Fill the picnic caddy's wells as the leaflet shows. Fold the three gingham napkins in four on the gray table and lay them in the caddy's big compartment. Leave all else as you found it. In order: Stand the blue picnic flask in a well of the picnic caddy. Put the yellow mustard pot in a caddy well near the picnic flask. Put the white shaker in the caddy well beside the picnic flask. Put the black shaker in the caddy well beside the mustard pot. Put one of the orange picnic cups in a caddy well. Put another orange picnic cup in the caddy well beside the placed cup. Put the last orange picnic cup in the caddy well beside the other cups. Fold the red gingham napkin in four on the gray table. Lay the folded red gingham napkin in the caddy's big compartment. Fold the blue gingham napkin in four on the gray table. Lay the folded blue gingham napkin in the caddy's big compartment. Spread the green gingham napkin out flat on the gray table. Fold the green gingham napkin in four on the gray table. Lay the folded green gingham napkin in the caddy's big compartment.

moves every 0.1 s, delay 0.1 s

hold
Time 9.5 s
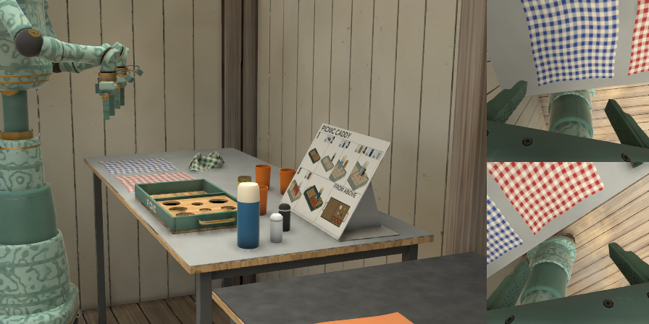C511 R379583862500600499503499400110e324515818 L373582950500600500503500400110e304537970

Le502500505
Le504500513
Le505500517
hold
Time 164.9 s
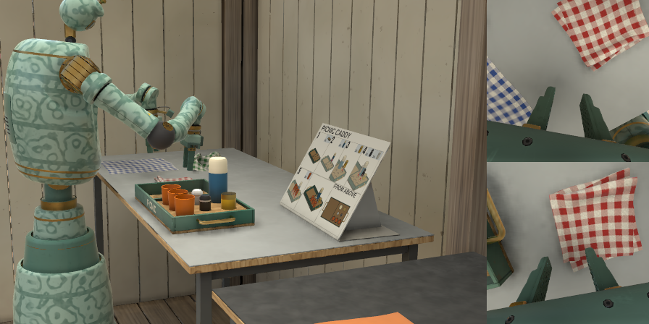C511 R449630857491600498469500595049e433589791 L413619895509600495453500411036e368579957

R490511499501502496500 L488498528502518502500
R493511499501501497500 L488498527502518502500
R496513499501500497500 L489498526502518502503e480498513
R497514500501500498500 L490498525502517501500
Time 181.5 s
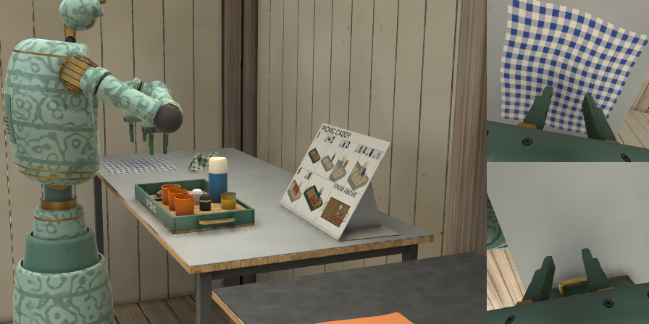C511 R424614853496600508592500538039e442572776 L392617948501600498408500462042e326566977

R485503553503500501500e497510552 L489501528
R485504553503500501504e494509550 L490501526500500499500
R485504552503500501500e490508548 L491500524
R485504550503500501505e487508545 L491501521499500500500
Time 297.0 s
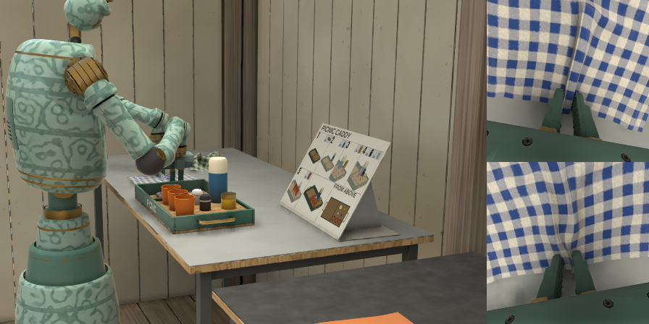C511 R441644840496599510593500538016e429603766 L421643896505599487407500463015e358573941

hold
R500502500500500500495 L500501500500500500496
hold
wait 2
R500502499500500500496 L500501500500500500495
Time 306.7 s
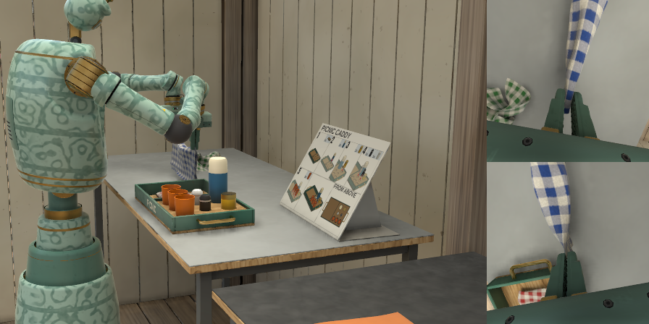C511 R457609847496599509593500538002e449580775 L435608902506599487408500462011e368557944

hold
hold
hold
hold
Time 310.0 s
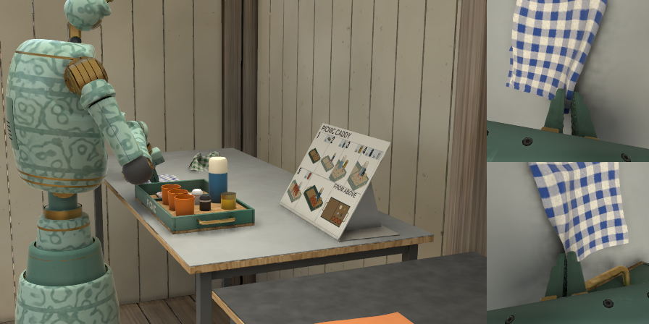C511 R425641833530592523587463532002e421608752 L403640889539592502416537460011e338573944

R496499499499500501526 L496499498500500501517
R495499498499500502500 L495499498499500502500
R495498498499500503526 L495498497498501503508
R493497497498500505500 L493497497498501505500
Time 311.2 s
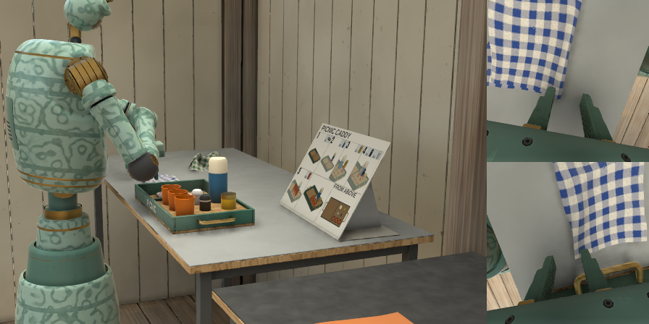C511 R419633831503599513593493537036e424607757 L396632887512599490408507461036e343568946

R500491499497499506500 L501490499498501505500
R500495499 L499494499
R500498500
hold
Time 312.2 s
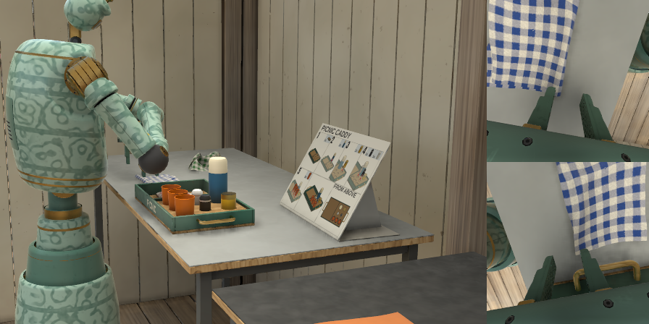C511 R419630831496599509593500538036e432601759 L397630887505599487407500462036e346566947

R506513503500500500503 L506512504
R507515504 L507513504
R507515503 L506514504
R506514502 L505514503
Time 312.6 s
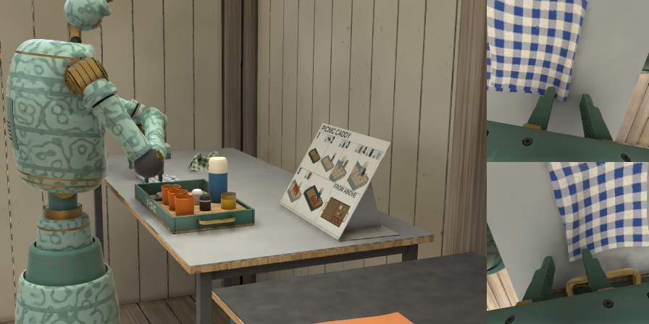C511 R422636833496599509592501538039e428604759 L400635888505599487407500462036e346568946

R504513502e488508499 L504512502
R503511501 L502510501
R502509501 L501509501
R501508500 L501508501
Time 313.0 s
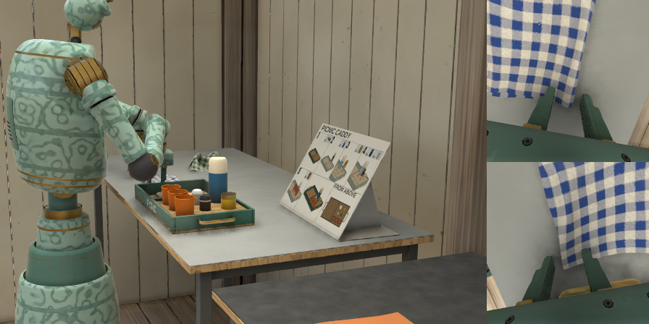C511 R424642833496599509592500538039e424607759 L401640889505599487407500463036e347570945

R500507500 L501507500
R500505500 L501506500
R500503500 L500504500
R500502500
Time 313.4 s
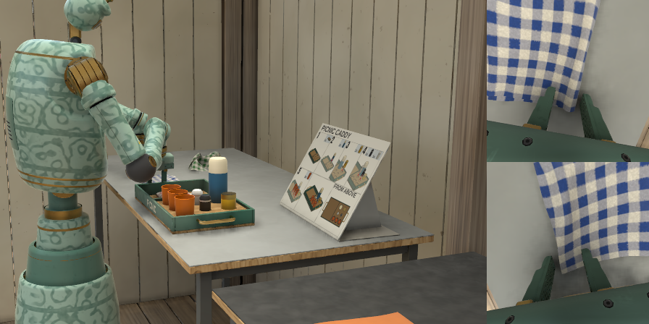C511 R424644833496599509592500538039e422608759 L402643889505599487407500462036e347572944

L500501500500500500503
hold
hold
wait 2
R501502501500500500494 L501501500500500501494
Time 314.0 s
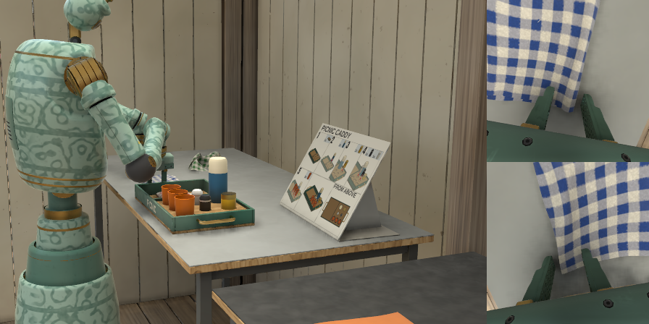C511 R424644833496599509593500538039e422608759 L402643889506599487407500462039e347572944

R502502501500500500488 L502501501500500501487
R503502501500500501500 L503501501
R503502501500500501494 L503501502500500500495
R503502501 L503501502
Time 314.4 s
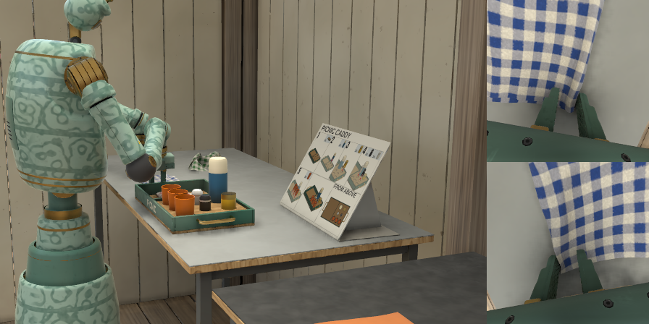C511 R425644834497599510593500538026e423608759 L402643890505599487407500463026e347572944

R502502501500500500495 L503501502500499500494
R503502501 L503501502
R503502501500500501494 L503501502500500500496
R503502501 L503501502
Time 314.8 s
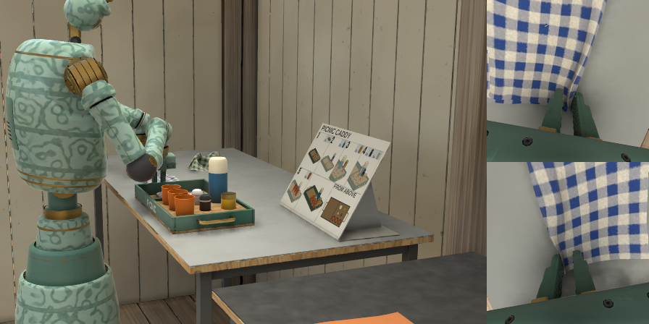C511 R426644834497599510593499538016e423607759 L404643890505599487408500462015e348572944

R503502501500500500496 L503501501500500500497
R504502501 L503501501
L503501502
R503502501 L503501502
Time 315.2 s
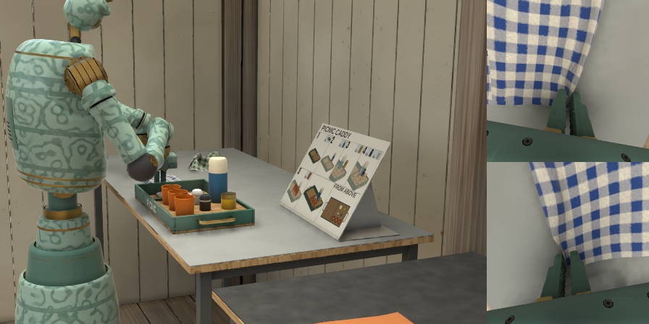C511 R427644835496599510593500538009e423607760 L405643890505599487407500462007e348572944

hold
R502502500 L501501501
L501501501
hold
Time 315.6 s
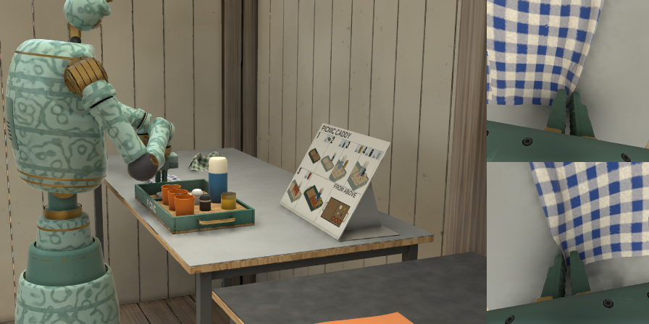C511 R428644835496599510592500538009e424607760 L405643891505599487407500462007e349572944

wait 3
L500500500
R500500499 L500499500
R500499499 L501497501500500500495
R501496500 L501494501
R503491501 L502491501
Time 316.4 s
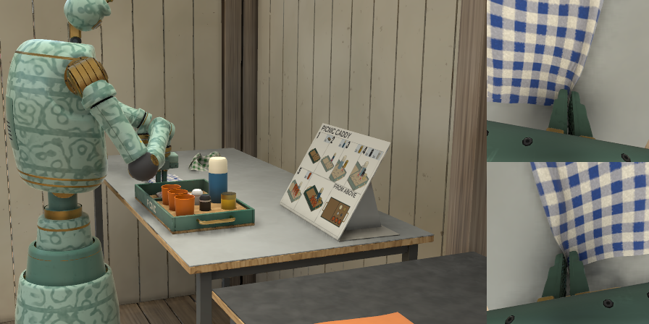C511 R428644835496599510593500538007e424607760 L406643891505599487407500462002e349572944

R505486502500500500495 L504487502
R507483503e509494506 L506483503
R508480503 L508480503
R509479503 L509479503
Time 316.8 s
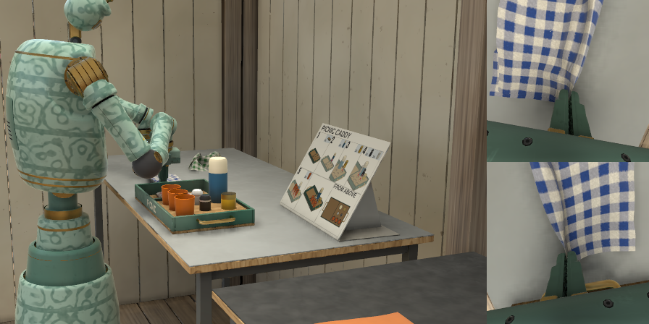C511 R430639836496599510593500538002e427605762 L407637892506599487407500462002e350569945

R510480503 L511480504
R510480504 L511480505
R511480505 L511480505
R512481505 L512481505
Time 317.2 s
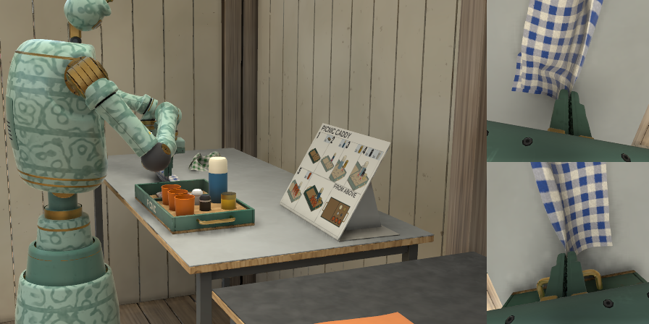C511 R434630838496599510593500538002e434599764 L412629894506599487407500462002e352566946

R514480505 L515481506
R516479506 L517479507
R518479507e519478507 L517479507
R518480507 L518480508
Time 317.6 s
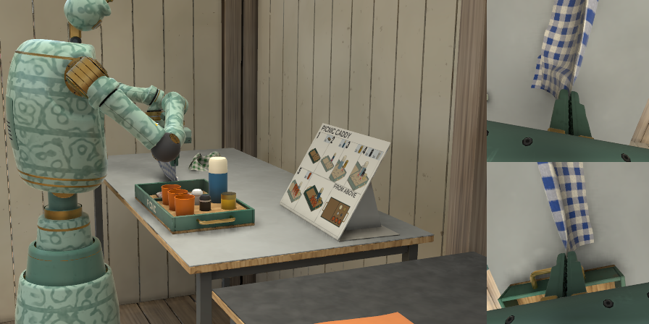C511 R441621840496599510593500538002e441592767 L418620896505599487407500462002e356562946

R518482507 L519482508
R518484507 L519484508
R518488507 L518489507
R518492507 L518492507
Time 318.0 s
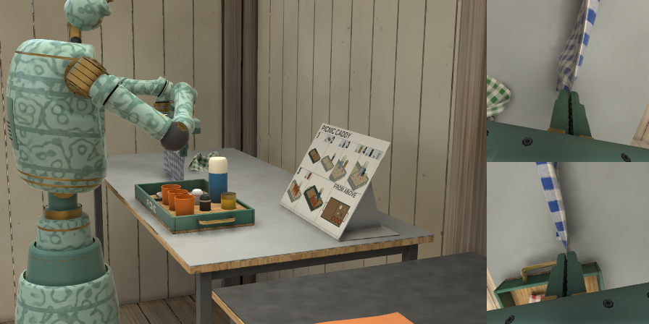C511 R448614843496599510593500538002e447584771 L426612900505599487407500462002e362559946

R518495507 L519495508
R519497508 L519497508
R520498508e498498512 L519499508
R520499508e497499513 L520499508
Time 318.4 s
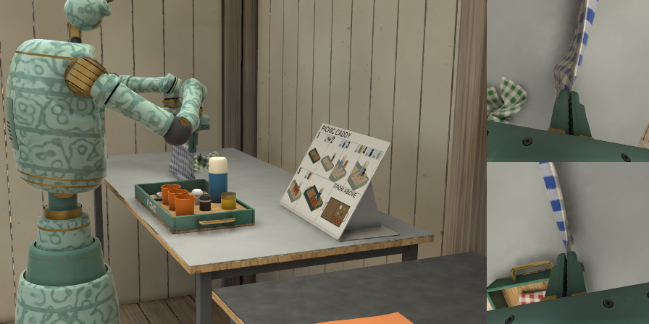C511 R457611847496599510593500538002e449581774 L434610903505599487407500462002e367558944

R519499507e498498512 L519498507
R517499506e500497511 L517498506
R513499505e500498509 L513499505
R508499504e499499506 L508500503
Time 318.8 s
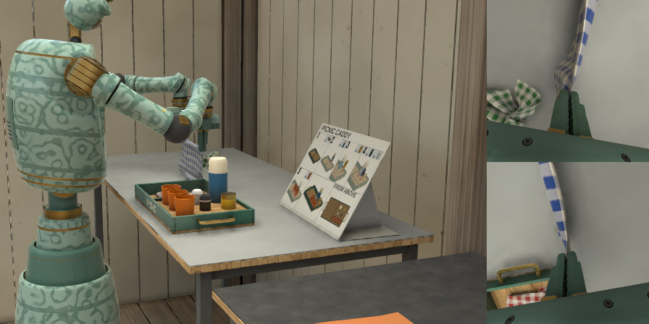C511 R465611850496599510593500538002e448580779 L442610907505599487407500462002e372558942

L504499502
hold
hold
hold
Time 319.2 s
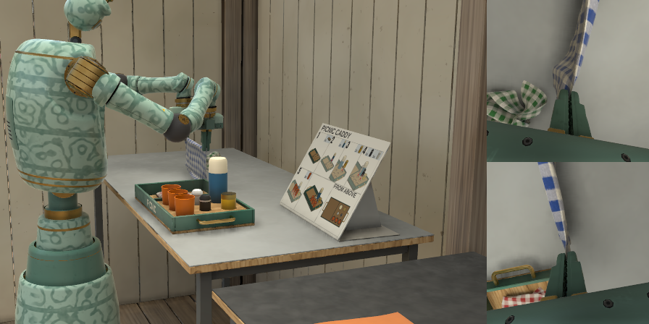C511 R467611851496599510593500538002e448580781 L445610908505599487407500462002e374558941

hold
hold
hold
hold
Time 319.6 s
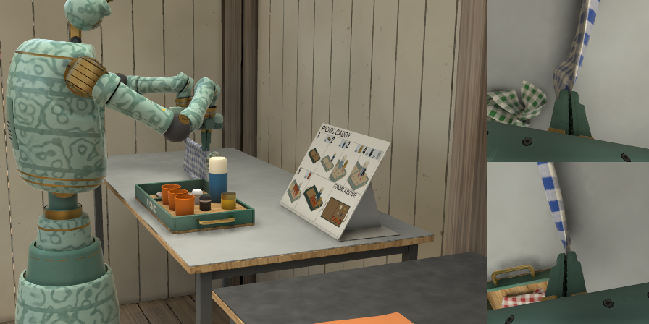C511 R467611851496599510593500538002e448580781 L445610908505599487407500462002e374558941

hold
hold
hold
hold
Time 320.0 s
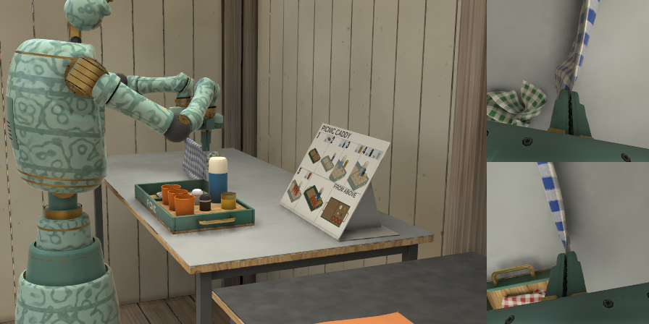C511 R467611851496599510593500538002e448580781 L444610908505599487407500462002e374558941

hold
hold
hold
hold
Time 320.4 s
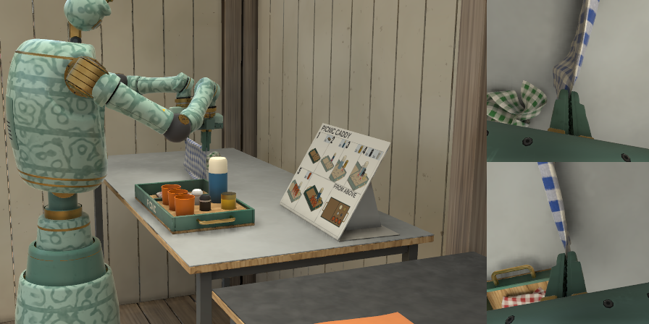C511 R467611851496599510593500538002e448580781 L444610908505599487407500462002e374558941

hold
hold
R500502499500500499500 L499502499
R499504499 L498505499501500498500
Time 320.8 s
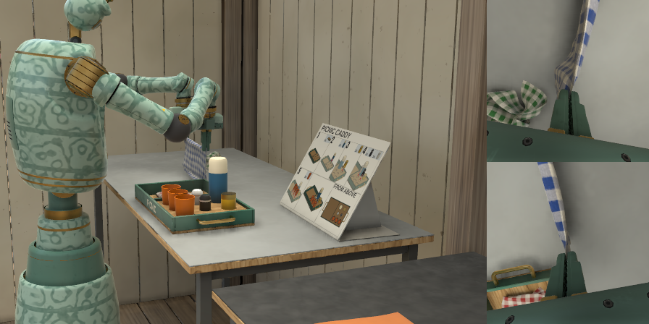C511 R467611851496599510593500538002e448580781 L444610908505599487407500462002e374558941

R497507499501500498500 L497508499501500497500
R496509499501500496500 L496510499501499497500
R496510498501500496500 L496510498501499497500
R496509498501500497500 L496509498502499496500
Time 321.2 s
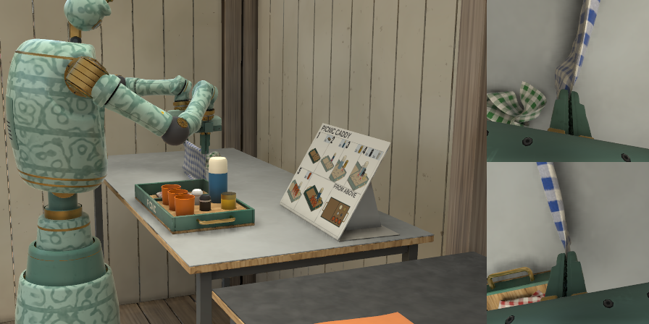C511 R466614851500599511593496538002e446583780 L444613907508599488408503462002e372560941

R495506498502501497500 L495506498
R493504497502501497500 L493505498501500497500
R492504496501500497500 L492504497501500497500
R491504496501500498500 L491503496501500497500
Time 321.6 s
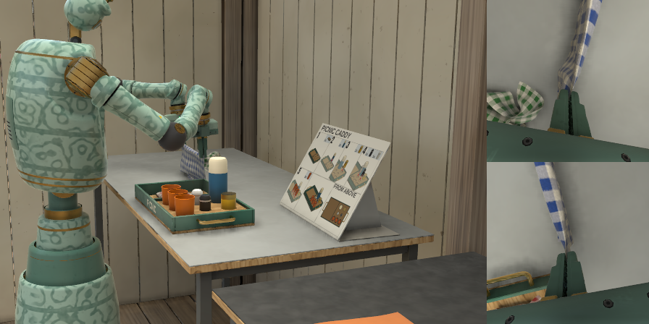C511 R464617850504599513593491537002e444587777 L442616906513599490408508461002e368562942

R490503496501500498500 L490503496501500498500
R489503496501500498500 L489503496501499498500
R488503495501500497500e494509494 L488503495501499498500
R488503495 L487503495501500498500
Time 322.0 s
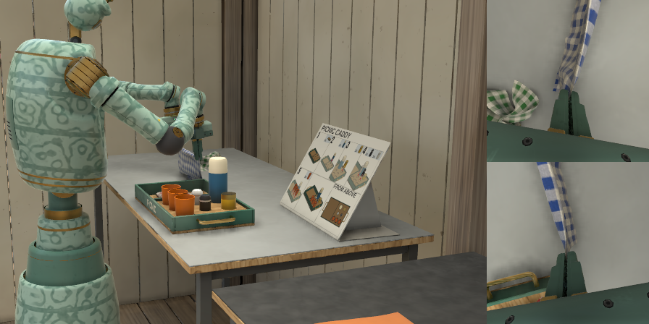C511 R460619848508599515592487537002e443589774 L438618905517598492409512461002e364563944

R488503495500501498500 L487503495501500498500
R488503495500501498500 L488503495501500498500
R488502495501500498500 L488502496501500498500
R489502495501500498500 L489501495501500498500
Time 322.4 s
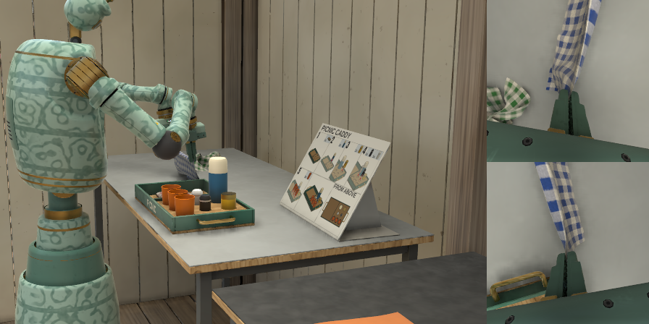C511 R455620846511598515592484536002e441592771 L432619903520598494409516461002e360564945

R490502496501500498500 L490501496501499498500
R491501496 L491502496
R492501497500500499500 L492501497500500499500
R493501497500500499500 L493501497
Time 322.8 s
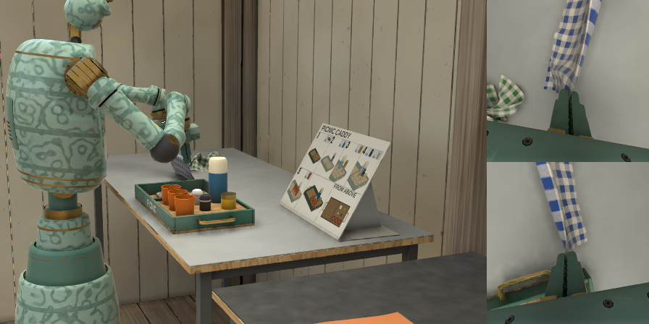C511 R451621844514598517592481536002e439594768 L428620901523597495410519460002e356564946

R495501498500500499500 L495500498500500499500
R497500499 L497500499
hold
L499500500
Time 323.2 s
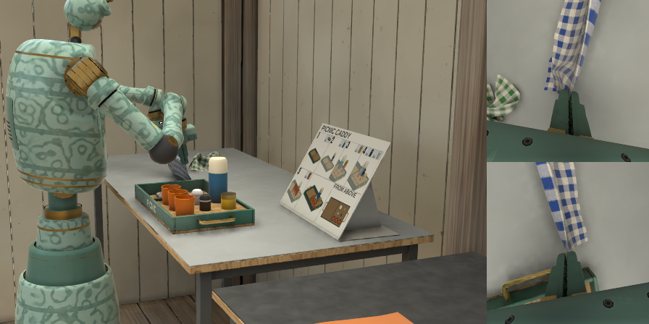C511 R449621843515597517591480535002e439595767 L426620900524597495410520460002e355564946

hold
hold
R495503498501500498500 L496503498501500498500
R490507496501501497500 L491507496502499497500
R484512493502501496500e485515490 L484512493502499496500
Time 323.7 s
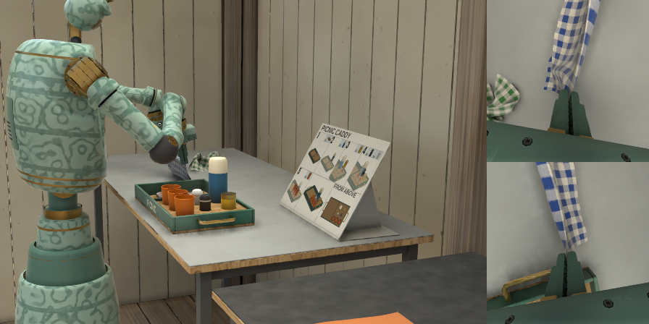C511 R448622843516597517591479535002e438595767 L425621900525597495411521460002e354564946

R481516492502500495500e481517487 L479516492502499495500
R479518491502500495500e481516486 L478517492502500495500
R479517492502501495500 L479517492502500495500
R482516492502501495500 L481516492501499496500
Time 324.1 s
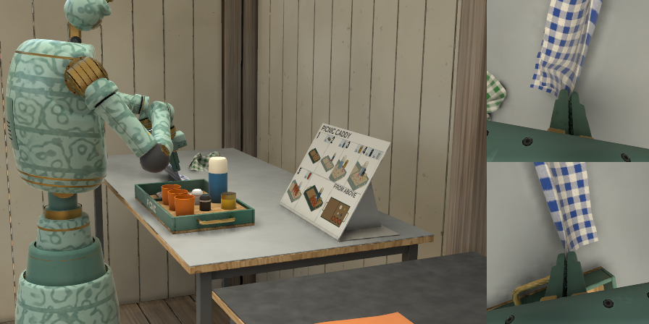C511 R440628840522595520590472534002e432601762 L418627897531595499413528460002e347567946

R484515493501500496500 L483514493501499496500
R485514494501500497500 L485513494502500496500
R486513495501501497500 L486513494502500497500
R488511495501501497500 L488512495501500498500
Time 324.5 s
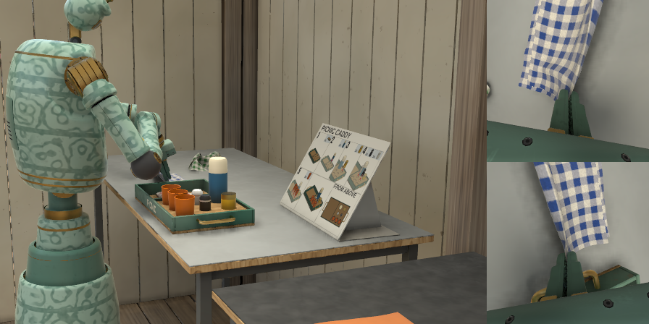C511 R433635837528593522588466533002e426605757 L411634894537593501415534460002e341570945

R489509496501500498500 L490510496501499498500
R491508496 L491507497
R494506497 L493505497
R496504498 L495504498
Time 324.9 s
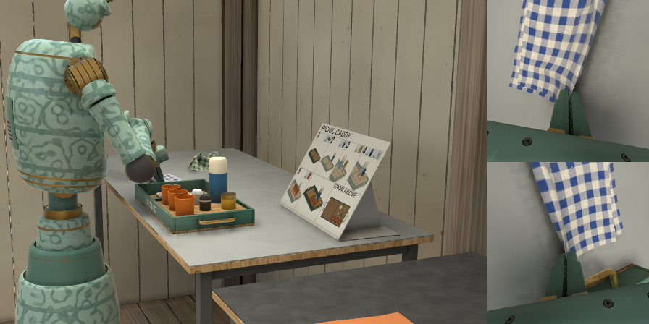C511 R429639835531592523587463532002e423607754 L406638892540592503416537460002e338572944

R497503499 L497503499
R498501499
L499500500
hold
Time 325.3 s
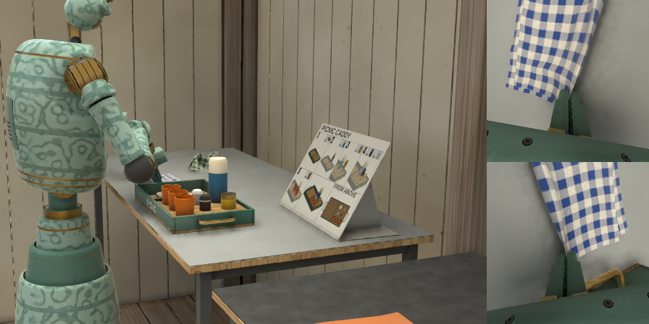C511 R427640835531592523587463532002e422607753 L405640891539592503416537460002e338573944

hold
R499500499500500501500 L499499499499501501500
R497500499499500502526 L498499499499501502526
R495499498498500504500 L496499499499501504500
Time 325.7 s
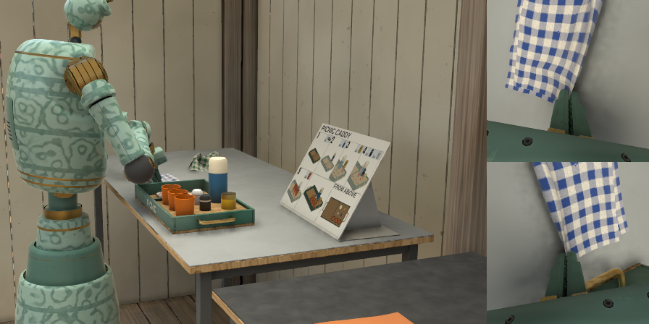C511 R427641834530593523588464532002e422607753 L404640891539592502416536460005e337573944

R494499498498499505529 L494500498498501506512
R493500498498499507500 L493501497497501507500
R492501497497499508500 L492501496497501507500
R491501496496499509500 L491500496496501509500
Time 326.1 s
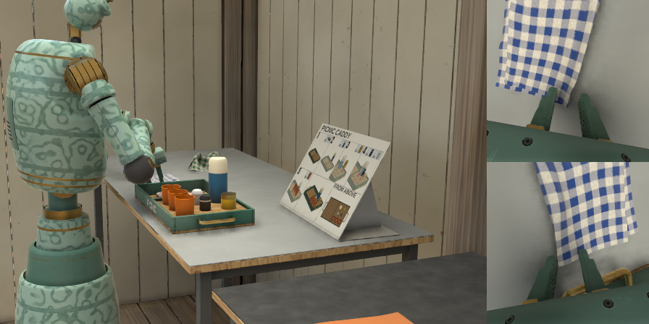C511 R424641833522596520590473534031e422608754 L402640890531595498412527460031e338572945

R491501496496499509504 L490501496496501510504
R492501497496499509500 L492501497497501509500
R494500497497499508500 L494500498497501508500
R496495498497499507500 L496495498497501507500
